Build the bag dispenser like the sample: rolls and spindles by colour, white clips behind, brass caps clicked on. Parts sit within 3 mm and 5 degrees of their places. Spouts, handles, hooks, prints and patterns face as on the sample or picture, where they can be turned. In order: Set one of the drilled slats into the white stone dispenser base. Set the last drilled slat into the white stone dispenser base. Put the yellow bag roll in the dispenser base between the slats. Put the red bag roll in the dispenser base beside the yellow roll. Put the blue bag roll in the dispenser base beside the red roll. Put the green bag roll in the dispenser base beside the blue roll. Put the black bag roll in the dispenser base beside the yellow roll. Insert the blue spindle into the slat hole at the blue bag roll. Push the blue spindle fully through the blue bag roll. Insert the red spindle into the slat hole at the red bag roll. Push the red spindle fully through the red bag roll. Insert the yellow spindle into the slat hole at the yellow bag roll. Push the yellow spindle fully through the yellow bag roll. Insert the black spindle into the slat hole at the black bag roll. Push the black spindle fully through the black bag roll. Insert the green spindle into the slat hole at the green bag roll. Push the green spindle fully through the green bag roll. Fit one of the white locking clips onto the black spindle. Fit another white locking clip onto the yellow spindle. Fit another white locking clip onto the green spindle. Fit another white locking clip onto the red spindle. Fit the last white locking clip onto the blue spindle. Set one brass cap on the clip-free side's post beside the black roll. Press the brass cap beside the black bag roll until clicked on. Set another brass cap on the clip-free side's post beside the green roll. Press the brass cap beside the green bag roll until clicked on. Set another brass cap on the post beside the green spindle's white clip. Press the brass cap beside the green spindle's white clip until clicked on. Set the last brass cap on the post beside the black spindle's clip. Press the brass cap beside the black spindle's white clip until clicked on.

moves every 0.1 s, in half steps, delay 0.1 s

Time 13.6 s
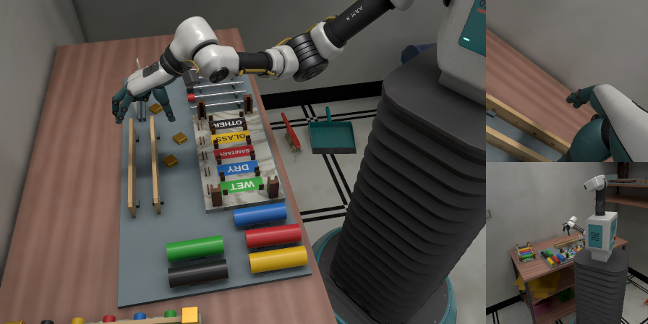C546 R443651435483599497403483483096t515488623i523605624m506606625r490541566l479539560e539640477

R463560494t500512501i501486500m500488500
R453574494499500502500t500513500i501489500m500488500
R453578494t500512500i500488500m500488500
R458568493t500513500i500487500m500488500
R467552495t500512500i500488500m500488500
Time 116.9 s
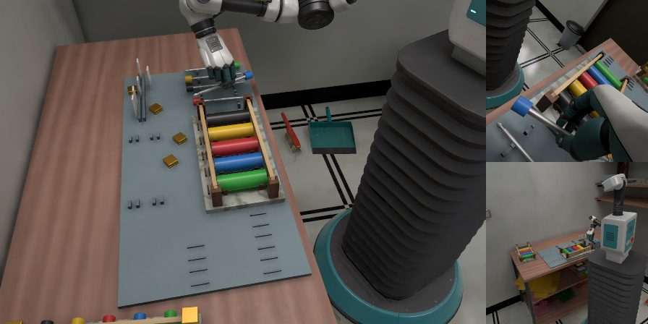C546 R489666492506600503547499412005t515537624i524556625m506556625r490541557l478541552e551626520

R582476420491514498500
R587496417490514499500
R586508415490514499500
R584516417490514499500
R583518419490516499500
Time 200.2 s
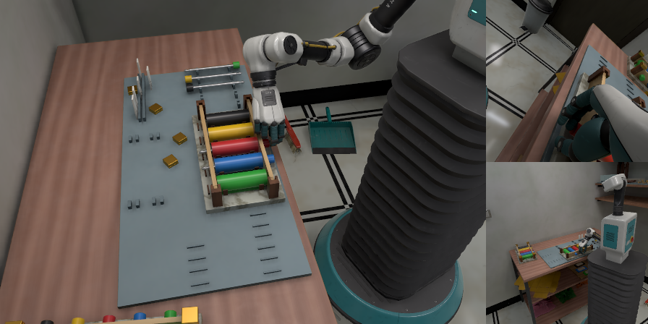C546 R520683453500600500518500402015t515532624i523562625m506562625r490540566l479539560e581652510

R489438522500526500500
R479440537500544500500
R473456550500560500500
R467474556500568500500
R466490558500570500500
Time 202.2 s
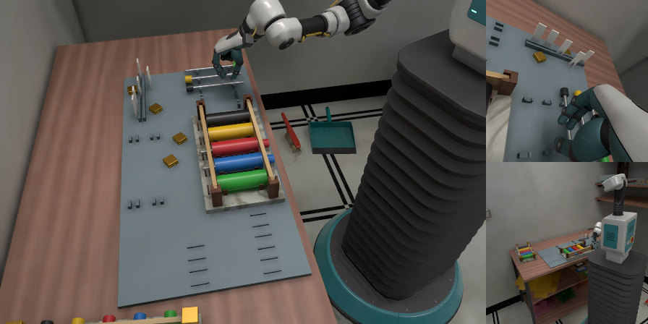C546 R487670507500600499410500543016t515531624i523562625m506563625r490540566l479539560e578643531

R466498558501572498500
R465498559501572498500
R465502557501572498500
R466508555501568498500
R470524548500560500500
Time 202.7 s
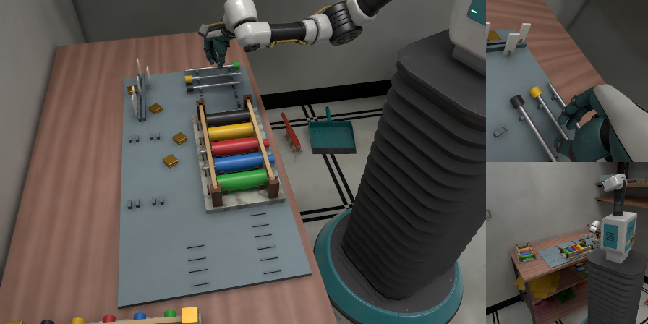C546 R477671523500600500457500590016t515531624i523562625m506563625r490540566l479539560e565641519

R477540539500550500500
R488546524500532500500
R495540512502516501500
R500524503
hold
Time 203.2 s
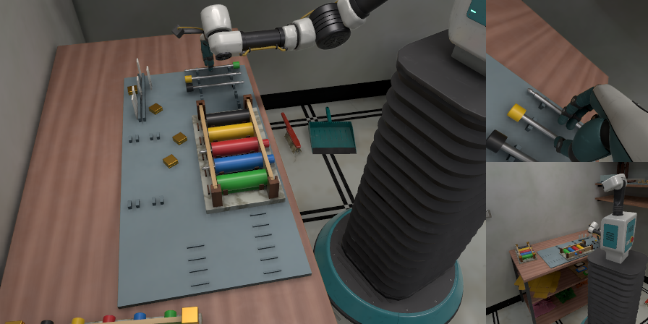C546 R473680529500600500481500598016t515531624i523562625m506563625r490540566l479539560e560639512

R504496498500500500500
R504496498
hold
R503502500500502500500
R502512501
R502524501500504500500
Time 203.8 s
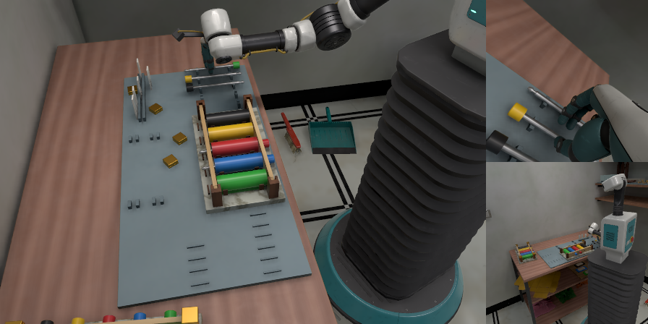C546 R473682529500600500482500598016t515531624i523562625m506563625r490540566l479539560e559639511

R502532501
R501530498
R501520498
R503510500
hold
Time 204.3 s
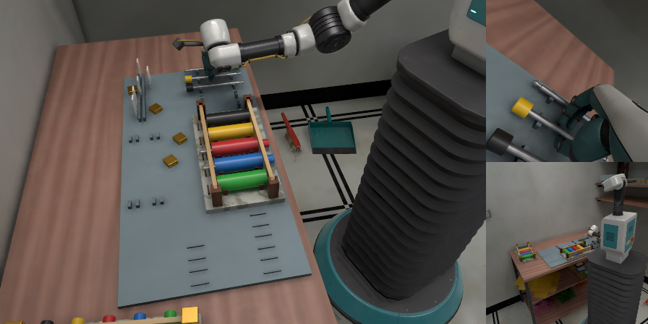C546 R473689529500600500483500599016t515531624i523562625m506563625r490540566l479539560e559639509

R503498500
hold
Rt500505500i500496500m500495500
hold
Rt500505500i500496500m500495500
Rt500505500i500496500m500495500
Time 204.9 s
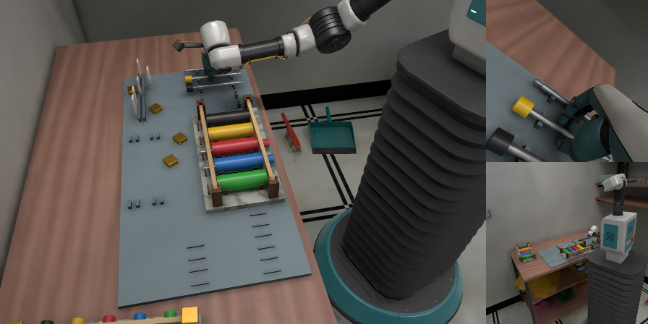C546 R473690530500600500483500599009t515535625i523559625m506559625r490540566l479539560e559639509

Rt499500500i500496500m500495500
Rt500502499i500499500m500499499
Rt500508497i500498499m500497498r500500499l500500499
Rt501515495i499496498m500495497r500500497l501500497
Rt502517494i499493497m500493496
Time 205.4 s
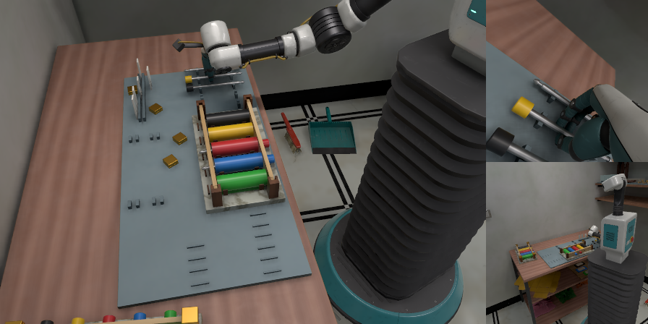C546 R473690530500600500483500599005t515537624i524557625m506557626r490540565l479539559e559639509

Rr500500497l501501497
Rm499492497r500500497l501500498
Rm499493497r500500497l500500498
Rr500500497l500500498
Rr500500497l500500498
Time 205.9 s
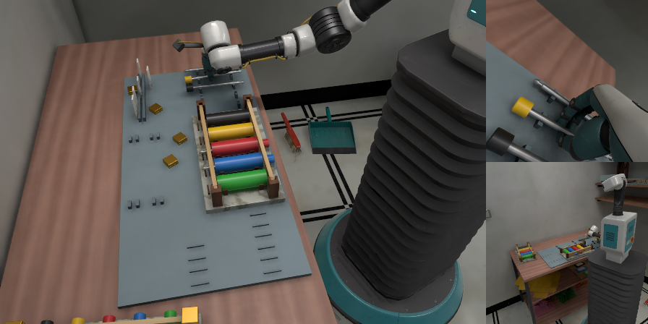C546 R473690530500600500483500599000t516545622i524554624m506552623r490540561l479540555e559639509

Rl500501498
Rt499496503i500504501m501499502r500500507l500499506
Rt499495503
Rt499495502i500502501m500502501
Rt500505498i499495499m500498498r500501500l500501500
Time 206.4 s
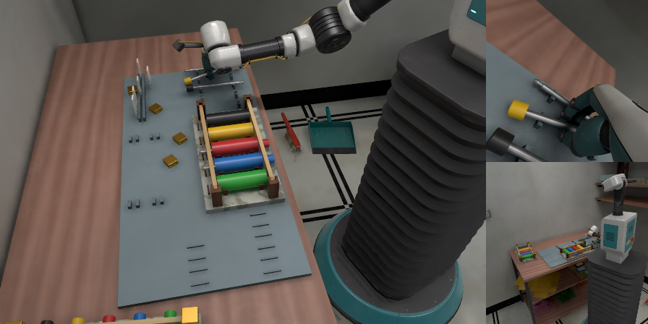C546 R473690530500600500483500599000t516542624i524557625m506552625r490540566l479539559e559639509

Rt501512495i499492498m499495497r500500497l501500497
R503494500t501514495i499492498m499493497l501500497
Rt501512495i499494498r500500497l501500497
Rt501509496i499496498m500496498r500500497
Rt500504498i499498499m501499499l500500498
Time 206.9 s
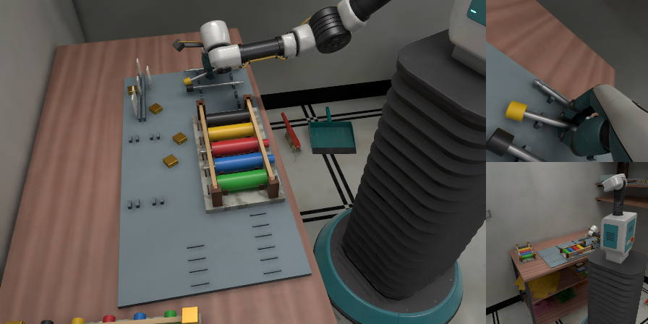C546 R473689530500600500483500599000t516545623i524553625m505550624r491540562l479539556e559639509

Rt500502500r499500497l500500498
Rm500499500l500501498
R506498500500506500500t500503499i500498500r500501498
R508502499500510500500
R508502499500508500500t500500499i500500499m500500499r500500501l500500501
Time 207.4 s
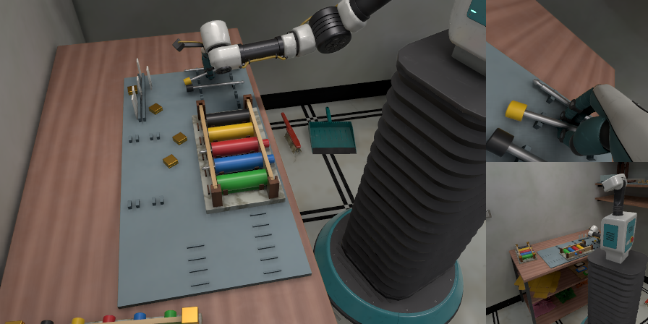C546 R474690530500600500487500599000t516544623i524554625m506551625r490541559l479540553e559639508

Rt500495500i500503500m500505500r500500502l500500503
R503496500t499492501i500505501m500508501r500500506l500499503
Rt499492501i500505501r500500505
Rr500500504l500500502
Rt500494501i500505500m500504500l500500502
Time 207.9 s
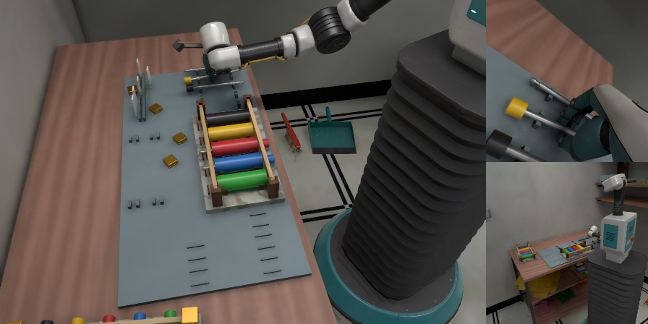C546 R474690530500600500488500599008t515536624i524559626m506559625r490540564l478539556e559639508

Rr500500501
Rm500503500l500500502
Rt500499500
Rl501500501
R503494500
R503492500
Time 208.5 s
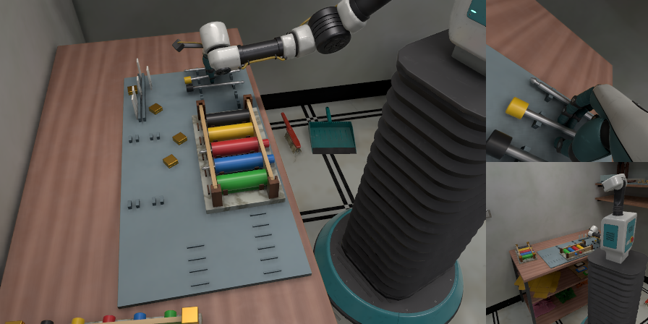C546 R474690530500600500488500599017t515531625i524563626m506563626r490540566l479539559e559639508

R503488500
R503488500
R503490500
hold
hold
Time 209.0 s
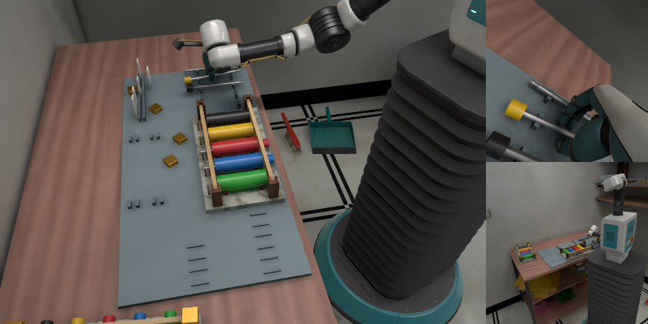C546 R474689530500600500488500599017t515531625i524563626m506563626r490540566l479539559e559639509

hold
R495496496502494501500i500499500
R491498495502490501500t500501500m500499500
R492498493500490500500t501506499i500497499m500497499
R500496497500496500500t500503500i500497500m500497500
Rt501506498i500497499m500497499
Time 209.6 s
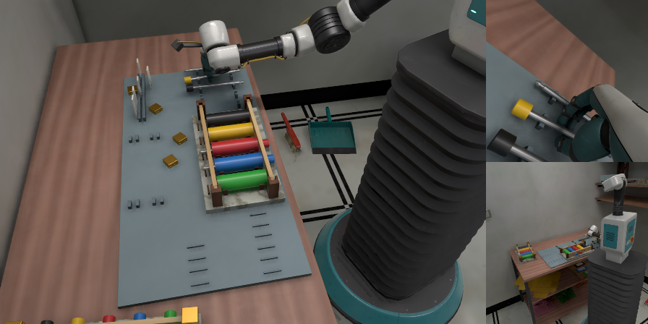C546 R472689529500600500483500599011t515535624i524560625m506560625r490540566l479539559e558639508

R503496500t500499500i500501500m500501500
Ri500500501m501500500
Ri500501500
Rt500505499i500498499m500497499r500500499l500500499
Rt500500501i500499500m499500500r499500500l500499500
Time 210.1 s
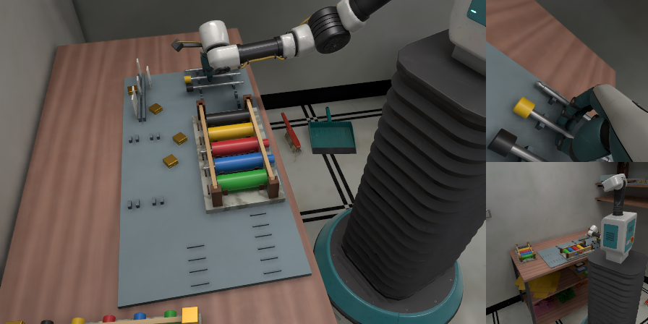C546 R472689529500600500483500599010t515535624i524560625m507559625r490540566l479539559e558639508

Rt500499500l500500501
Rr500500501l500500501
Ri500495500m500496500
R503498500i500494499
Rt500499500i500494499m500496500
Rt500501500i500498499m501500500
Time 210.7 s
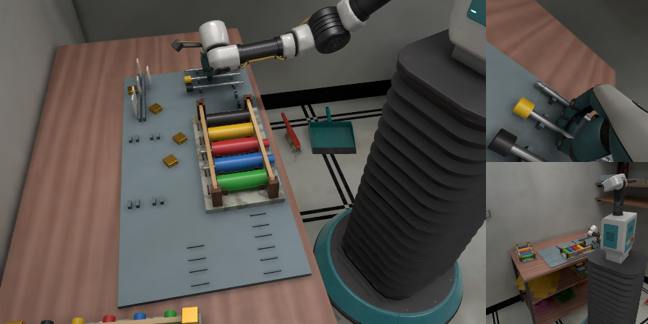C546 R472689529500600500483500599008t515534624i524556626m506557625r490540566l479539560e558639508

Rt500507499i499496499m500498499r500500499l500500499
Rt501513496i498494497m500495497r500500497l500500497
Rt501515495i498492497m499494497l501500497
Ri498491497m499494497r500500497
Ri498490497m499493497r500500497l501501497
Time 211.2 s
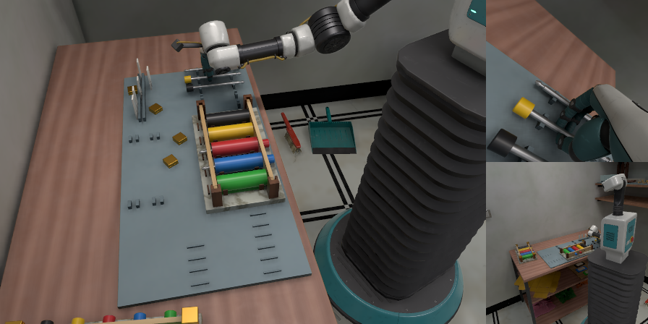C546 R472689529500600500483500599005t515536624i524556625m506556625r490540563l479539557e558639508

Rr500500497
Rr500500497l500500498
Rr500500497l500500498
hold
hold
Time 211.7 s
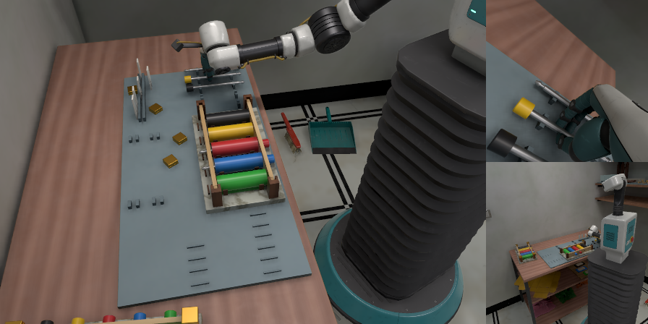C546 R472689529500600500483500599005t515536624i524555626m506556625r491540559l479540553e558639508

R503492500r499501498l500501498
R503490500
R504484498
R504480498r500501499l500501499
R503472500
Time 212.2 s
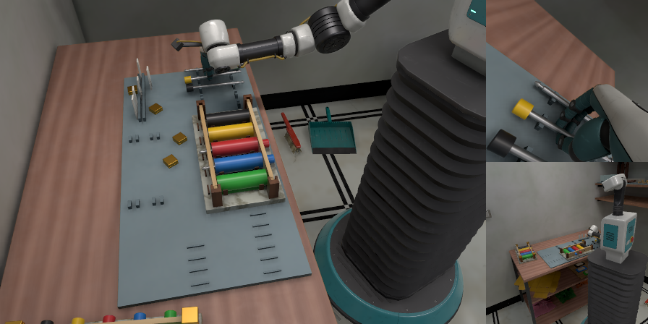C546 R473687529500600500483500599005t515536624i524555626m506556625r490541557l478541551e559639508

R503470500
R503476500r500502499
hold
hold
hold
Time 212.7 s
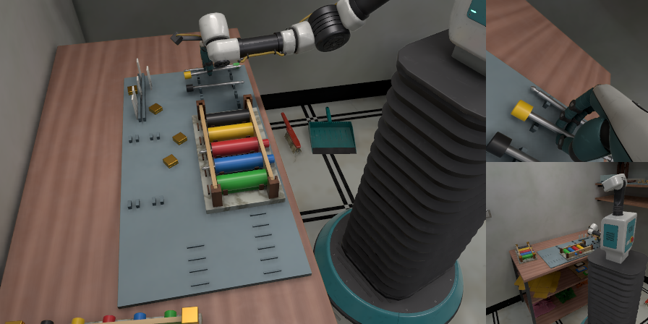C546 R473684529500600500483500599005t514536624i524555626m506556625r490543556l478542551e558638510

R501470498
R501446496500496500500
R502428486500486500500
R502432476500476500500
R502446467500468500500
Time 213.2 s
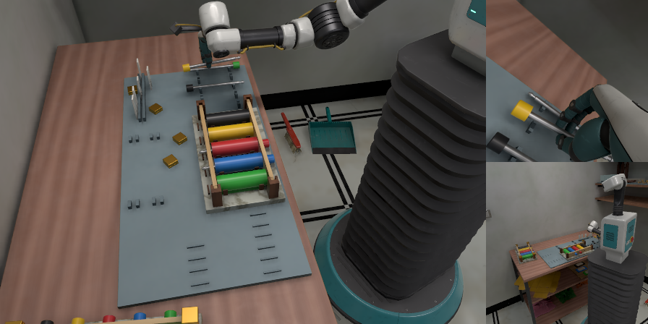C546 R472672527500600500474500597005t514536624i524555626m506556625r490543556l478542551e559638512

R501466462500464500500
R501484459500460500500
R501492459500460500500
R503496460500460500500m500495498
R503496460500460500500
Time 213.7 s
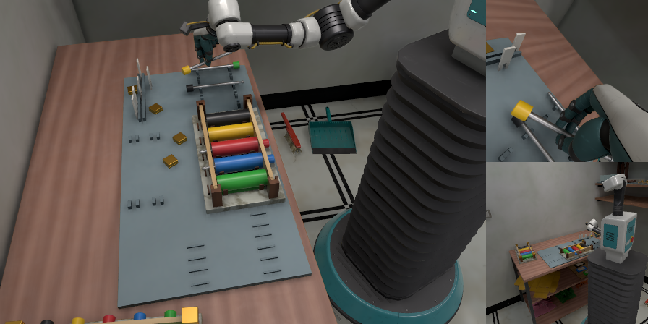C546 R472668517500600501444499583005t514536624i524555626m506556625r490543556l478542551e563640514

R503496460499460502500
R504496461499460502500
R506496463500458500500
R506496463500460500500
R507496464500460500500
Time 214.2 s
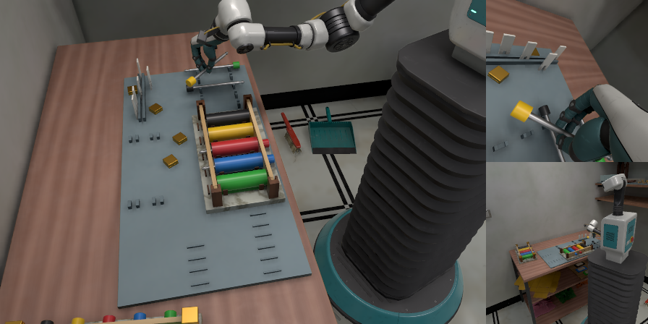C546 R472668507500600501417500556005t514536624i524555626m506556625r490543556l478542551e567643516

R507498464500460500500
R509498465500460500500
R510496464499460502500
R513496466499458502500
R512496468500458500500
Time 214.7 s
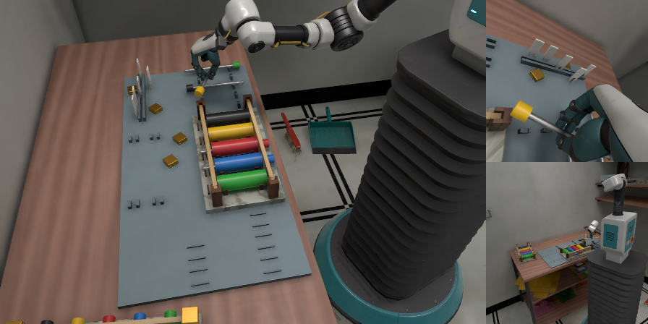C546 R474669499499600501403499526005t514536624i524555626m506556625r490543556l478542551e571644520

R513496469500460500500
R515496468498460499500
R516496469498460499500
R516496469500460500500
R519498472500460500500
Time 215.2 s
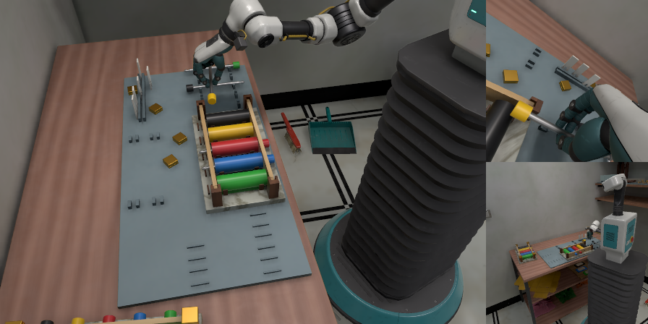C546 R477669491500600501400500491005t514536624i524554626m506556625r490543556l478542551e573643525

R519496472500460500500
R521496473500460500500
R521496473499460502500
R522498474500460500500
R524498476498460499500
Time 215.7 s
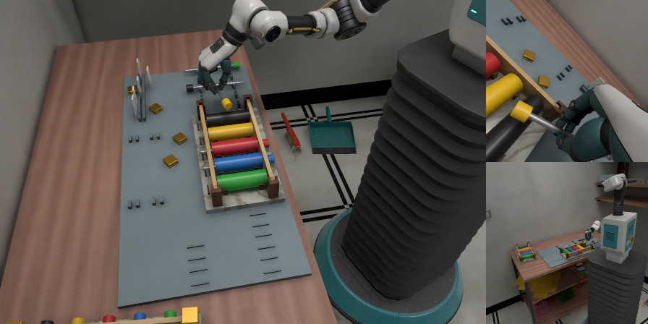C546 R483669484499600501411500454005t514536624i524555626m506556625r490543556l478542551e574641530

R526498475498460499500
R526496475500458500500
R526496475500458500500
R527496478500460500500
R528496479500460500500
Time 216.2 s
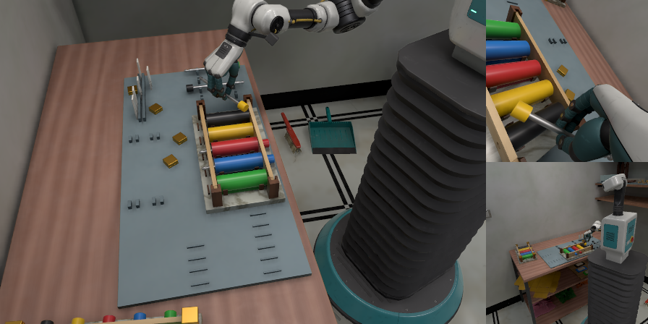C546 R489669479499600501433500426005t514536624i524554626m506556625r490543556l478542551e573638534

R530498478500460500500
R532496478500460500500
R532496478498460499500
R534496479498460499500
R533498481500460500500
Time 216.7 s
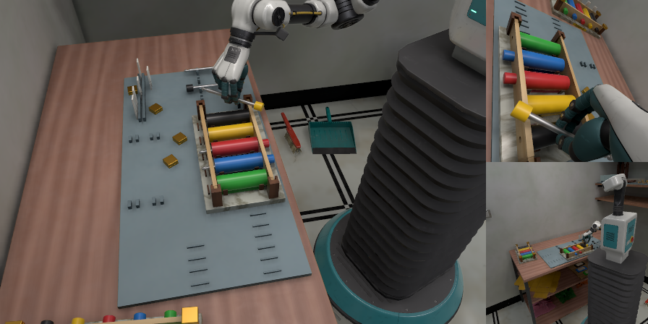C546 R496669474499600500460500409005t514536624i524554626m506556625r490543556l478542551e572637535

R534498479500460500500
R534496479500460500500
R535496480501460498500
R535498480501460498500
R537498479498460499500
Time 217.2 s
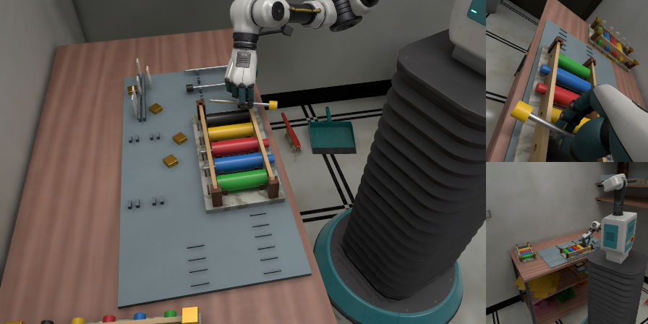C546 R504669469499600501494500400005t514536624i524554626m506556625r490543556l478542551e571638531

R535498480498462499500
R530496486500468500500
R523496488500478500500
R514496493500488500500
hold
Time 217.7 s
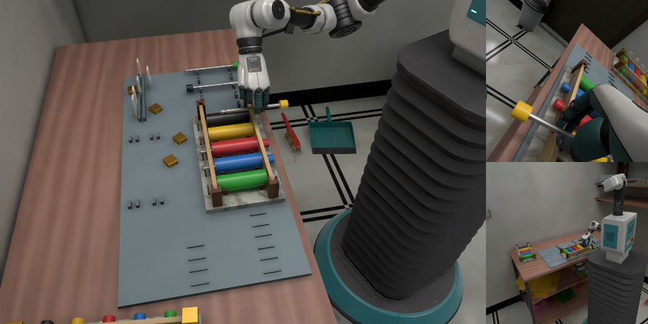C546 R511669466499600500518500402005t514536624i524554626m506556625r490543556l478542551e570640528

Rt503514495i498491496
hold
hold
hold
hold
R500498497
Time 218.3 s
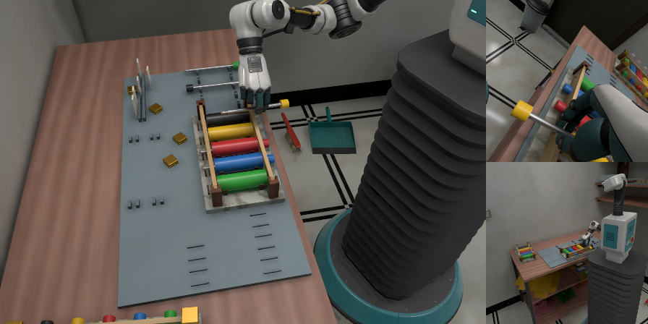C546 R510669466499600500518500402005t515536624i524554625m506556625r490543556l478542551e570640528

hold
R503498497
hold
hold
hold
R521500500
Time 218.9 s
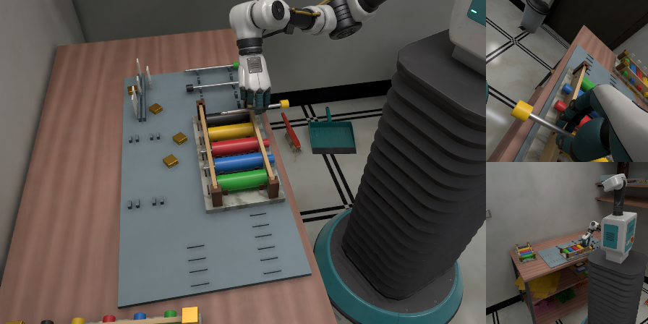C546 R510669466499600500518500402005t515536624i524554625m506556625r490543556l478542551e570640527

R547502501501502498500
R574502503501504498500
R592504503501506498500
R598512502501506498500
R592520500500506497500
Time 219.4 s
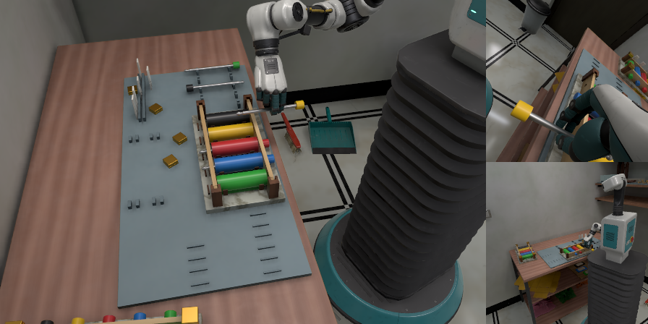C546 R528671467500600501514501401005t515536624i524554625m506556625r490543556l478542551e581638540

R567536499
R538550499
R515552497
R504542498
R500522497
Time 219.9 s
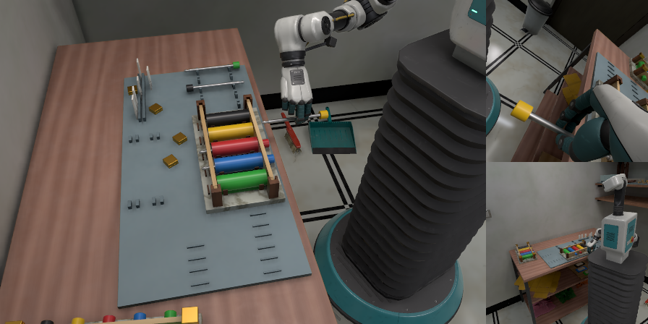C546 R538682467501600500513500401005t515536624i524554625m506556625r490543556l478542551e592643540

R500506497
hold
hold
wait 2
R498498499
hold
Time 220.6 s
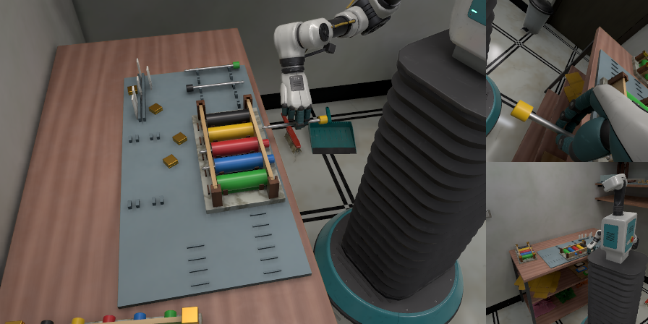C546 R538684467501600500513500401005t515536624i524554625m506556625r490543556l478542551e593643539

hold
R500496497
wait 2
R492496493501502498500
R484496491
R479498490
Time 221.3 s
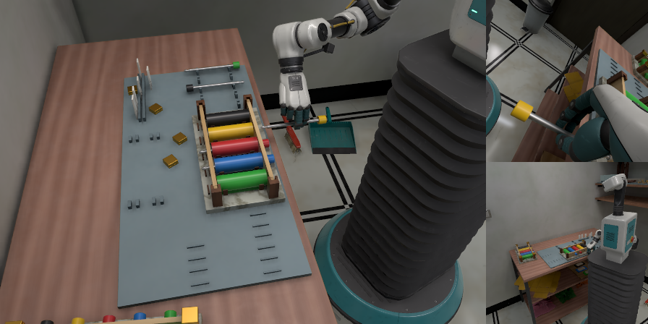C546 R536683466502600501512500401005t515536624i524554625m506556625r490543556l478542551e592644537

R482498493500502500500
hold
hold
hold
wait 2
R494498498
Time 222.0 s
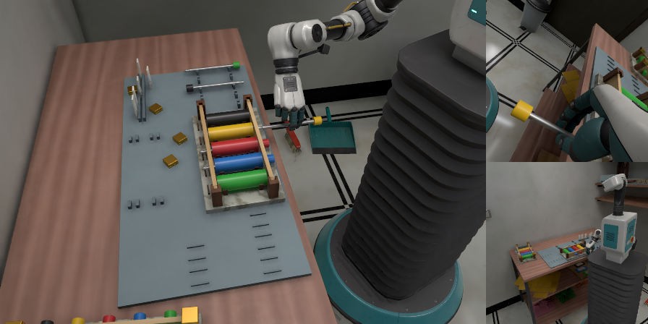C546 R534683466502600500511500401005t515536624i524554625m506556625r490543556l478542551e590645536

R488498495
R484498494
R481496494
R472496492
R461496490
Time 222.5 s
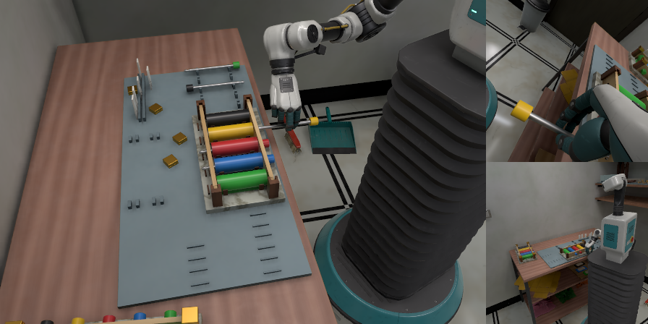C546 R529683465502600500511500401005t515536624i524554625m506556625r490543556l478542551e587646532

R445496487
R432496484
R438496486
R454496489
R478496495
